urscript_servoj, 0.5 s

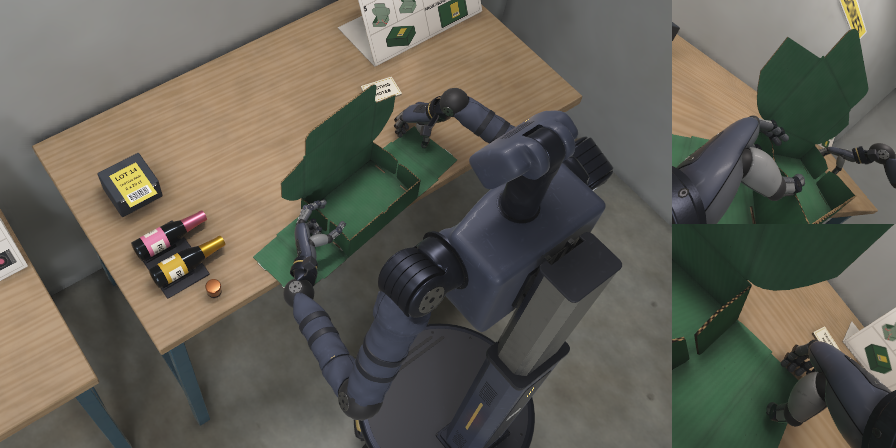R joints 18 29 -20 98 31 -72 5, 544 -237 799, -8 -3 -100, 95 29 -9, 58, tips 15 11 124, 21 84 125, 4 83 125, -12 84 122, -27 86 109. L joints -13 25 -9 99 124 -37 -24, 441 124 864, 10 -99 -10, -99 -8 -14, 57, tips 22 -14 124, 24 -86 125, 8 -86 125, -10 -41 65, -21 -39 59. Torso joints 714. Base. Camera -336 769 2502, 39 -34 -86, -60 -80 4
servoj([0.3148, 0.5073, -0.3486, 1.7063, 0.5389, -1.2602, 0.0859]) # right
rq_move(100) # right
set_thumb([0.015, 0.011, 0.124]) # right
set_index([0.021, 0.084, 0.125]) # right
set_middle([0.004, 0.083, 0.125]) # right
set_ring([-0.012, 0.084, 0.122]) # right
set_little([-0.027, 0.086, 0.109]) # right
servoj([-0.2290, 0.4431, -0.1488, 1.7275, 2.1659, -0.6458, -0.4231]) # left
rq_move(103) # left
set_thumb([0.022, -0.014, 0.124]) # left
set_index([0.024, -0.086, 0.125]) # left
set_middle([0.008, -0.086, 0.125]) # left
set_ring([-0.010, -0.041, 0.065]) # left
set_little([-0.021, -0.039, 0.059]) # left
set_torso([0.714])
set_base([0.000, 0.000, 0.0000])

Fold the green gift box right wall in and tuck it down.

servoj([0.2096, 0.5286, -0.3133, 1.8308, 0.4760, -1.2923, 0.1997]) # right
rq_move(101) # right
set_index([0.021, 0.082, 0.125]) # right
servoj([-0.1713, 0.4742, -0.1680, 1.6597, 2.1853, -0.7561, -0.4150]) # left
rq_move(90) # left
set_thumb([0.015, -0.009, 0.125]) # left
set_middle([0.006, -0.086, 0.125]) # left
set_base([0.000, 0.000, 0.0004])
